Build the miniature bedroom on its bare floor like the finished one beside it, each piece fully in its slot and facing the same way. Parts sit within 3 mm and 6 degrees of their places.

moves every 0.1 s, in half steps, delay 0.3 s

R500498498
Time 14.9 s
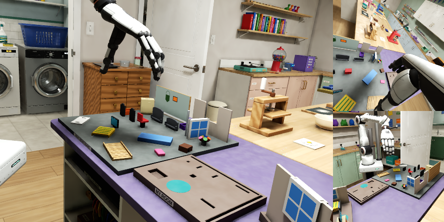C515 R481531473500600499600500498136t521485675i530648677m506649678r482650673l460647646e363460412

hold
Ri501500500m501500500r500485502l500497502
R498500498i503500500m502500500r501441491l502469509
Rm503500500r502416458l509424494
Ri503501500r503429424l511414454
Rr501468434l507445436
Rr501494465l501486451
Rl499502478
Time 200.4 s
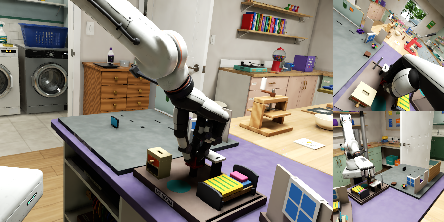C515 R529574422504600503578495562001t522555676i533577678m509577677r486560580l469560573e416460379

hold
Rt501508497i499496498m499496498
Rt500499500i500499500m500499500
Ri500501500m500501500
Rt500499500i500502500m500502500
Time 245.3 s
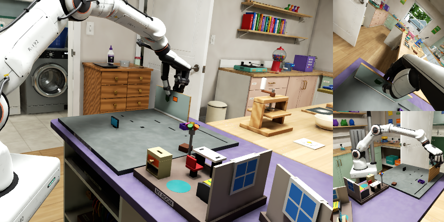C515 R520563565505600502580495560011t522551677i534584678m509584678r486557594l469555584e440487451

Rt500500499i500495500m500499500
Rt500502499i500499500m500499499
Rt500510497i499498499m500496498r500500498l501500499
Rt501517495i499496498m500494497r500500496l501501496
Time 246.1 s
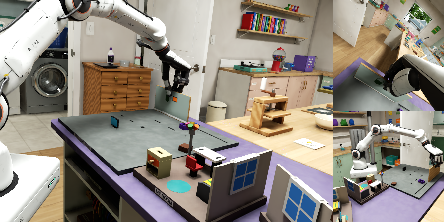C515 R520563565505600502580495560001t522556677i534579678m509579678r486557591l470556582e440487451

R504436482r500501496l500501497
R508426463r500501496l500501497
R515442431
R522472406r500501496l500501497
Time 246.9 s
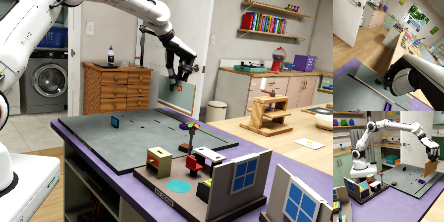C515 R524548548505600503580494560001t521557677i533579678m509578678r486558582l469559574e437475437

R525498392
R525498392
R525498392
R525498394
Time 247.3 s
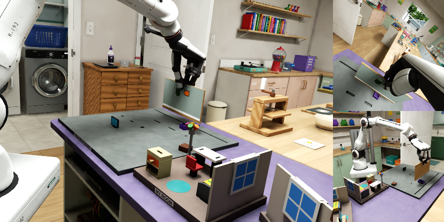C515 R530548525505600503579494561001t521557677i533579678m509578678r486560579l469560572e433468423

R527496392498498500500
R528498390
R525498392
R525498392
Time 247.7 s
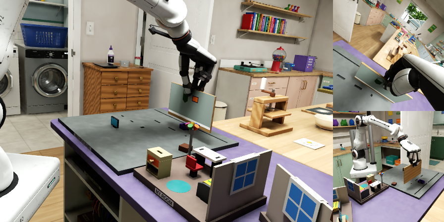C515 R536548502505600503579495561001t521557677i533579678m509578678r486560579l469560572e429464413

R525498394
R525498392
R525498392
R525498392
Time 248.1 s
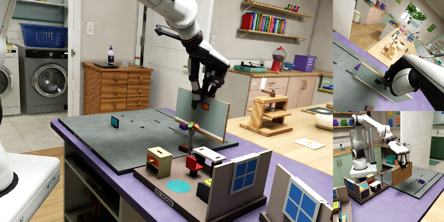C515 R542548479505600503579494561001t521557677i533579678m509578678r486560579l469560572e426462406

R526500390
R525500396
R522504402
R521512412
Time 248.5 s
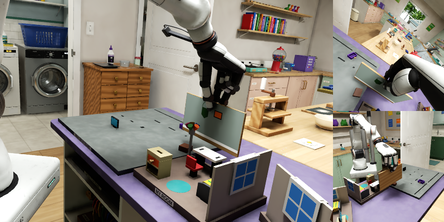C515 R547549455505600503579494562001t521557677i533579678m509578678r486560579l469560572e425461401

R512520441
R505526474
R499520492
R498510498
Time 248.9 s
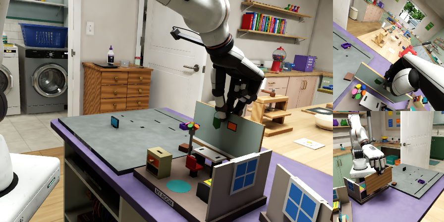C515 R552551435505600503579494562001t521557677i533579678m509578678r486560579l469560572e428462398

R498502500
hold
hold
hold
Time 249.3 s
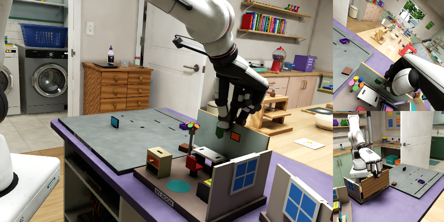C515 R553555433505600502579495562001t521557677i533579678m509578678r486560579l469560572e429462398

hold
hold
R496498500t501517494i499491496r500501500
hold
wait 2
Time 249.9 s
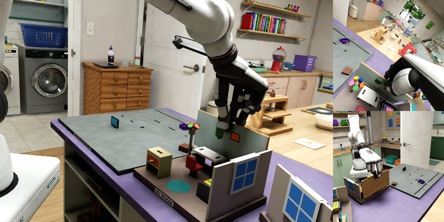C515 R553555433505600502579495562001t521557677i533579678m509578678r486560579l469560572e429462398

R499500494500498500500
R497504490
R495506485
R493506485500498500500
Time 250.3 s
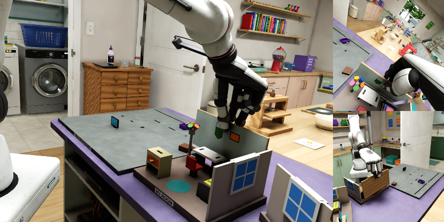C515 R553555433505600502578495562001t521557677i534579677m509578678r486561579l469560572e429462398

R495504487
R497504492
hold
hold
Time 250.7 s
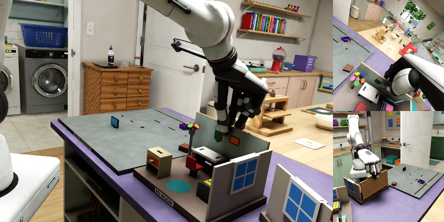C515 R552557431504600502578495563001t521557677i534579677m509578678r486561579l469560572e429462398

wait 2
R496498500498500498500
R496498500496502498500
R496498500498502498500
hold
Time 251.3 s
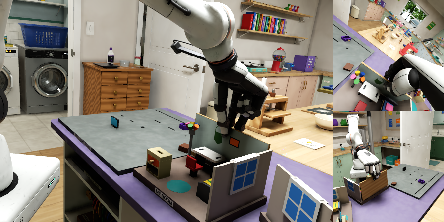C515 R552558430505600501578495563001t521557677i534579677m509578678r486561579l469560572e429462398

hold
R498496498
hold
hold
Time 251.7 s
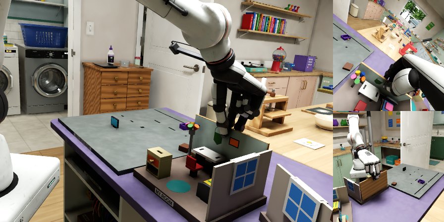C515 R552558430506600501578495562001t521557677i534579677m509578678r486561579l469560572e428462398

R498498498
R498500498
hold
R498502498
R498504498
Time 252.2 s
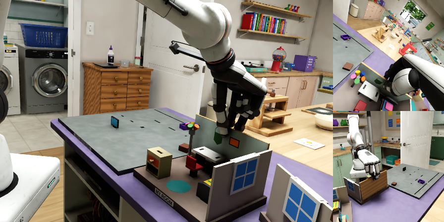C515 R552558430506600501578495562001t521557677i534579677m509578678r486561579l469560572e428462398

R498508500
R498512500
R498514498498500500500
R496510498
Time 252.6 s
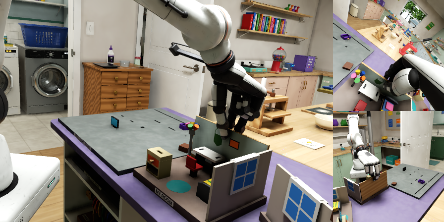C515 R552559430506600501578495562001t521557677i534579677m509578678r486561579l469560572e428462398

hold
hold
R496506502
R496506502500500500500
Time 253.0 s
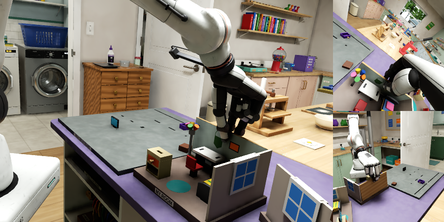C515 R552560430506600500578495562000t521557677i534578677m509578678r486561579l469560572e429462398

R494506503498500498500
R491506507494500497500
R493510507
R493514505t503516494
R494516503
hold
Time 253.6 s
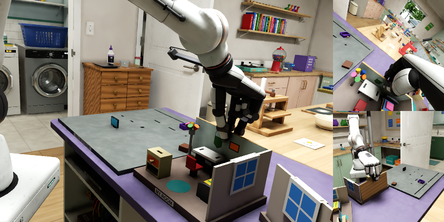C515 R552560430508600497578495562000t520557676i534578677m509578678r486561579l469560572e428462398

hold
hold
R496508500t502509498i499496499m500495498
Rt499500500i500499500m500499500
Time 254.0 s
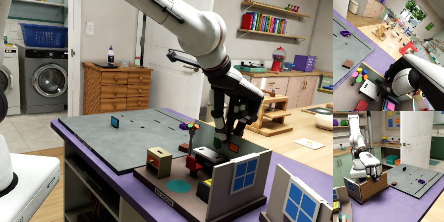C515 R552562431508600497578495562001t520556676i534578677m509578678r486561579l469560572e428462398

Rt500499500i500501500m500501500
Rt500499500i500502500m500502500
Rt501499500i500503500m500503500
Rt501498500i500503500m500503500
Rt501492499i500507500m500507500r500500504l501498505
Rt501493500r500499506l500498504
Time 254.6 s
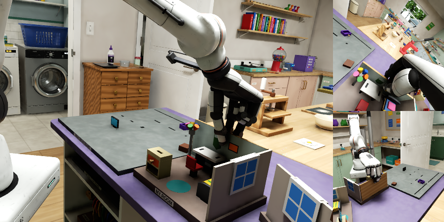C515 R551563431507600497578496562005t520554677i534580677m509580678r486561579l469560572e428462398

Ri500504501r500495507l501497508
Rr500497507l500499505
R498488498r500501505l500501504
R498472498r500501505l500500502
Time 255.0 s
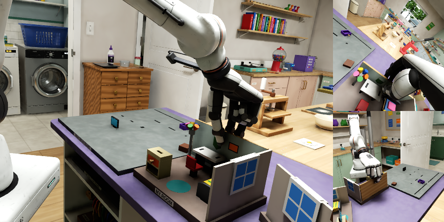C515 R551563431507600497578496562019t521547677i534587678m509587678r486559585l469557577e428462398

R498458498r500500503l501500502
R498454500
R498466500r500499502l501500502
R498484500l500499502
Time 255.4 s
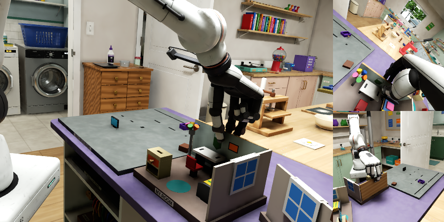C515 R551558430508600497578496562020t521546677i534587678m509587678r486558592l469557582e426462398

hold
Rl500499501
Rl501499501
Rt500498500i500503501m500499499
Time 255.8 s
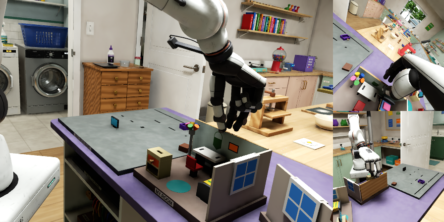C515 R551554431507600497578496562020t521546677i534587678m509587678r486557594l469556584e425461398

Rt500485503i499518504m499490492
Rt500466503i499540503m498474466
Rt500449499i491545499m499476444
Rt501458497i492539495m501487446
Rt500473496i492524495m502501465
Rt500487497i495512497m501502484
